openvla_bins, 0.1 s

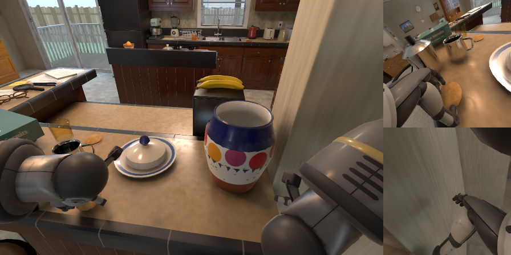R 252 157 402, 16 4 99, 98 11 -16, 81, tips 12 -31 89, 17 110 90, 3 111 91, -11 111 88, -26 105 70. L -244 170 458, 7 68 73, 96 16 -24, 33, tips 13 -8 93, 13 -71 94, 6 -36 57, -8 -34 51, -17 -33 46. Camera 1525, 0 -84 -55

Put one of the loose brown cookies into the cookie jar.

128 128 128 128 128 128 255 128 128 128 128 128 128 128 128 128 128 128 128 128 128 128 136 112 128 123 139 131 58 128 128 128 128 128 128 128 128 128 128 128 128 128 128 128
